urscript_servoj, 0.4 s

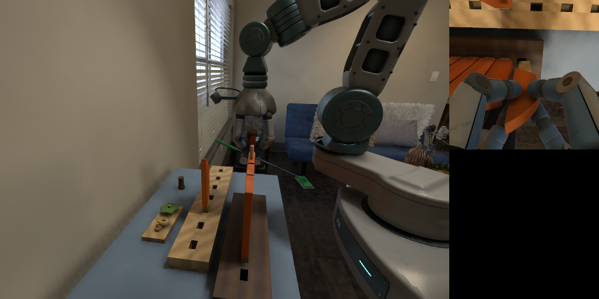R joints 57 -46 -20 139 0 62 125, 352 -180 209, -2 0 -100, -72 -69 1, 17, tips 0 -18 156, 19 0 156, 0 19 157, -19 0 156. Torso joints 589. Base. Camera 374 371 405, 9 -94 -34, -100 -10 1
servoj([0.9995, -0.8107, -0.3514, 2.4337, 0.0081, 1.0774, 2.1799])
rq_move(228)
set_thumb([0.000, -0.018, 0.156])
set_index([0.019, 0.000, 0.156])
set_middle([0.000, 0.019, 0.157])
set_ring([-0.019, 0.000, 0.156])
set_torso([0.589])
set_base([0.000, 0.000, 0.0000])

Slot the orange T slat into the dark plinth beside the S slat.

servoj([0.9858, -0.8110, -0.3493, 2.4677, 0.0073, 1.0394, 2.2212])
rq_move(251)
set_thumb([0.000, 0.004, 0.144])
set_index([-0.013, 0.000, 0.134])
set_middle([-0.002, -0.015, 0.132])
set_ring([0.015, 0.000, 0.132])
set_base([0.000, 0.000, 0.0001])
